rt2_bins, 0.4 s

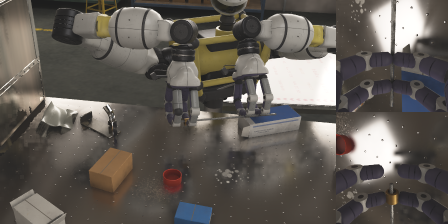R 576 -464 1149, 26 -13 -96, -94 17 -28, 23, tips 29 -26 210, 29 23 210, -29 24 211, -29 -24 211. L 630 -185 1152, 52 -13 -85, -83 14 -53, 0, tips 29 12 211, 29 -12 211, -29 -12 211, -29 13 211. Camera 1726 -995 1938, -80 33 -50, 38 92 1

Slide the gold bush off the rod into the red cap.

0 128 128 128 128 128 128 237 128 131 127 128 124 126 128 124 126 128 132 126 128 128 128 128 128 128 255 128 128 128 128 128 128 128 128 128 128 128 128
